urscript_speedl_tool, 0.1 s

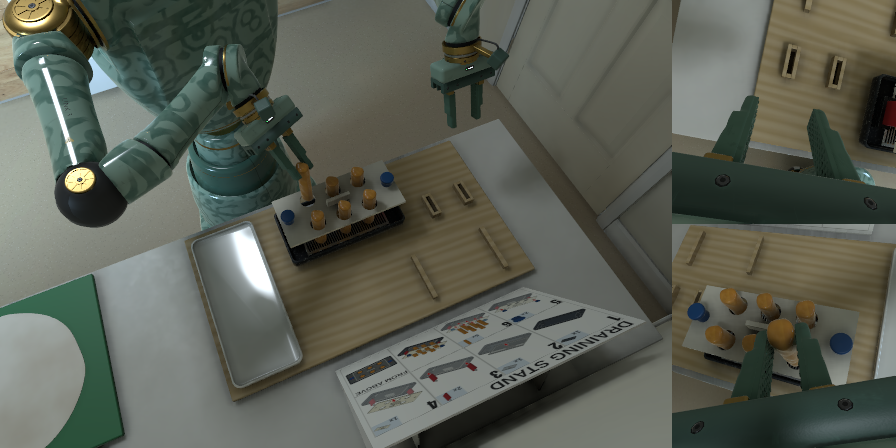R -85 701 463, 53 70 -48, -67 0 -74, 21. L 236 731 602, 17 89 -41, -92 0 -40, 44. Base. Camera 912, -2 89 45, 100 3 0

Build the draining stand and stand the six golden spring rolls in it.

speedl(in_tool([-0.057, 0.001, 0.069, 0.00, 0.00, 0.00]), a=5) # right
rq_move(210) # right
speedl(in_tool([0.000, 0.000, 0.000, 0.00, 0.00, 0.00]), a=5) # left
rq_move(152) # left
set_base([0.000, 0.000, 0.00])
